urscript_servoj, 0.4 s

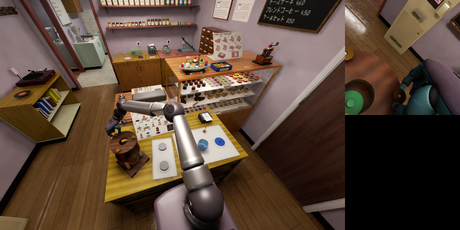R joints 0 72 60 55 -23 59 -68, 594 360 325, 0 0 -100, -19 98 0, 13, tips 15 26 124, 15 66 126, 6 43 73, -10 40 65, -21 39 59. Torso joints 909. Base. Camera 22 130 979, 68 -22 -70, -30 -95 0
servoj([0.0000, 1.2631, 1.0450, 0.9635, -0.3944, 1.0222, -1.1892])
rq_move(221)
set_thumb([0.015, 0.026, 0.124])
set_index([0.015, 0.066, 0.126])
set_middle([0.006, 0.043, 0.073])
set_ring([-0.010, 0.040, 0.065])
set_little([-0.021, 0.039, 0.059])
set_torso([0.909])
set_base([0.000, 0.000, 0.0000])

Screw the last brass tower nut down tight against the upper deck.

servoj([0.0308, 1.1579, 0.9517, 1.1466, -0.3859, 0.7564, -0.8956])
rq_move(255)
set_thumb([0.016, 0.039, 0.121])
set_index([0.016, 0.053, 0.122])
set_middle([0.007, 0.043, 0.068])
set_ring([-0.010, 0.040, 0.061])
set_little([-0.020, 0.039, 0.055])
